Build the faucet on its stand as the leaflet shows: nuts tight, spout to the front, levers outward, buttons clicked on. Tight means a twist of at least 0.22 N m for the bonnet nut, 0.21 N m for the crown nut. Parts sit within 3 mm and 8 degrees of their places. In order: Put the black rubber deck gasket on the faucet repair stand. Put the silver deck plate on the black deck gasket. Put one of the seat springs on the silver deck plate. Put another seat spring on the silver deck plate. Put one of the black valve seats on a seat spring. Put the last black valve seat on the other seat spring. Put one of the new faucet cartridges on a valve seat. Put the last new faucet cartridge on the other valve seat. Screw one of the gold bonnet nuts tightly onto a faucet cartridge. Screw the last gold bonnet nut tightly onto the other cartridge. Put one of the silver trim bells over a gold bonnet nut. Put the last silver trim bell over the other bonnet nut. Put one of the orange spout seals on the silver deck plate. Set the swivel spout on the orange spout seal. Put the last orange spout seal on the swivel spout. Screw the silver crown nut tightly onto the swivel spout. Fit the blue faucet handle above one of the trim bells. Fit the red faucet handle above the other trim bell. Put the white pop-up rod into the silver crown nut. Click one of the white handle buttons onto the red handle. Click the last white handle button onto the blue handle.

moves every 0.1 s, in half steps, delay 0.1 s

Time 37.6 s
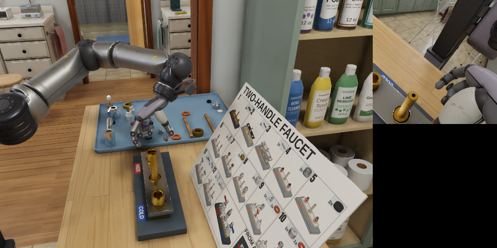C530 R478606409515594470410500456032t513509593i513570595m505536562r491533555e425566466

R492554634518402514500i501491497
R494558636515398516500t500502499i501496498
R495558637513398518500t499500500i500498500
R495558637512398519500i500498499
R495558637510398520500t500505499i501494499m500500498r500501498
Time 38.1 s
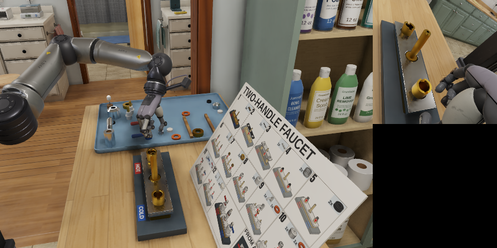C530 R478617436517598491456499410021t513515591i514562591m505536562r491533555e406564472

R496558639506398522500t501500500i500499500m500500501r501500500
R496558639503400521500t501502499i500498500m500500501
R496556636500402521500t501500500i500502501m500500501r500500501
R495552626499410520500
R495546602498426515500e481518506
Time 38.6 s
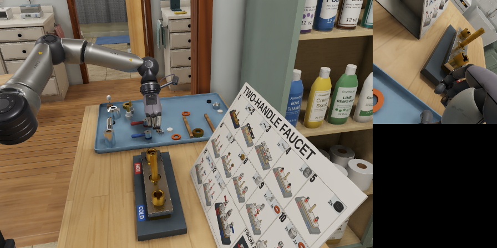C530 R477628462505600500520499402018t514518590i514560591m505536563r492534555e397565473

R497536573498446510500
R498524542
hold
hold
hold
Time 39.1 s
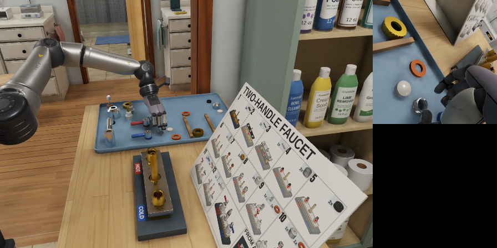C530 R476633472500600500542500409018t514518590i514561591m505536562r491534555e395568474

hold
hold
hold
R499498496
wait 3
R499506499500498500500
R499516499
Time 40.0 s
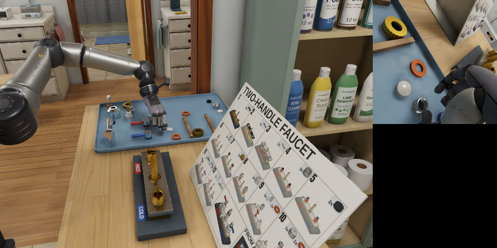C530 R477633472500600500542500409018t514518590i514561591m505536562r491534555e395568474

R497526500
R499528499
R497522500
hold
hold
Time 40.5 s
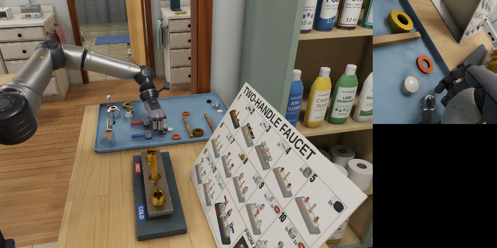C530 R476638472500600500543500410018t514518590i514561591m505536562r491534555e396570474

hold
hold
Rt500504500i500496500
Ri500495500
Rt500504500i500495500
Rt500503500i500495500
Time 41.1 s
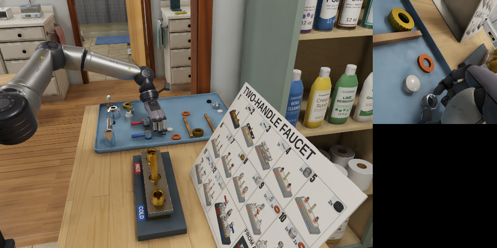C530 R476638472500600500543500410012t514521590i514557591m505536562r491534555e396570474

Ri500495500
Rt500502500i500495500
Rt500502500i500495500
Rt500499500i500499500
R499498499t500501499i500498498m500500499r500500499
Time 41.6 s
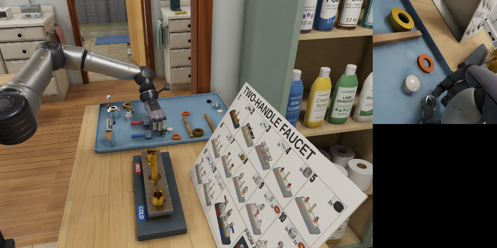C530 R476638472500600500543500410008t514523591i515552592m505536562r491534555e396570474

Rt501503499i501497498m500500497r500500497
R499496499t501505499i501496498
R499484499m500500497
R499466499m500500497r500500498
R499434496i500496499r500500498
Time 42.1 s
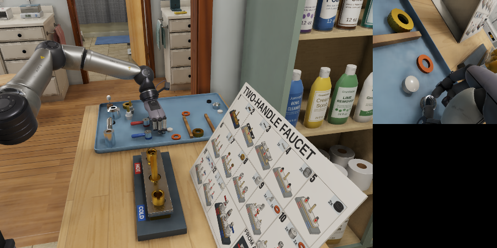C530 R476636472500600500543500410007t515524591i515551591m505536558r491534552e396569474

R499406484500504500500t500504498m500500497r500500498
R501396450500516500500
R504402410500528500500m500500498r500501498
R507420372500540500500
R509438349500548500500
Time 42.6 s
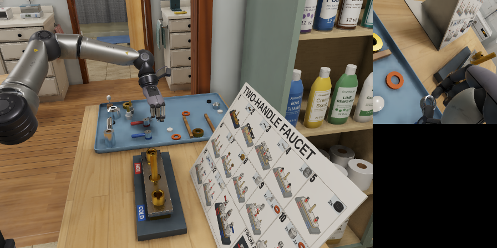C530 R477619462500600500533500405007t515524591i515551592m505536555r491535549e395559471

R508450336500552500500
R507456332500554500500m500501499r500501499e552474483
R507456332500554500500e563478480
R507458332499554501500
R507458332499554501500
